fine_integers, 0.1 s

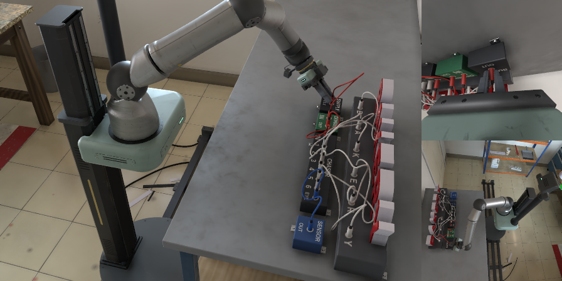R 589 347 881, 68 -22 -70, 31 95 0, 11. Base. Camera 589 -947 1764, -24 72 -65, 96 28 -4
58936,34663,88114,3706,23249,-1529,1061,0,0,0

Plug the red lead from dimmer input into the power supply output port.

58939,34670,88214,3808,23235,-1572,2461,0,17,-1
